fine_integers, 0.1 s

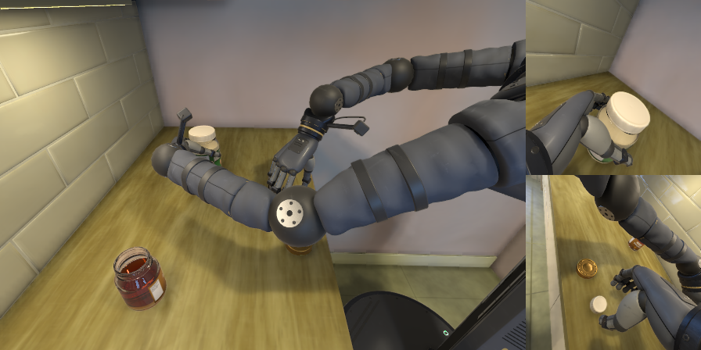R 393 274 70, 0 0 -100, 0 100 0, 61, tips 15 9 125, 21 85 126, 4 85 126, -13 85 122, -28 87 109. L 711 323 83, 14 -86 -49, -99 -16 0, 96, tips 15 12 123, 21 -106 124, 4 -106 126, -12 -107 121, -29 -105 102. Camera 113 664 450, 58 -58 -57, -70 -71 1
39318,27430,6979,-18,31416,-13,6076,1527,897,12467,2117,8486,12551,441,8459,12554,-1269,8545,12176,-2780,8720,10906,71068,32264,8257,17235,-14682,10002,9600,1520,1191,12279,2105,-10592,12374,408,-10604,12582,-1235,-10684,12135,-2855,-10464,10201

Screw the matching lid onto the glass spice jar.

39317,27428,6980,-18,31416,-14,6086,1540,864,12468,2111,8433,12550,442,8478,12557,-1272,8526,12175,-2785,8750,10967,70846,33433,9129,17234,-14683,10001,9600,1527,1198,12276,2089,-10662,12373,415,-10625,12579,-1228,-10689,12130,-2779,-10540,10195
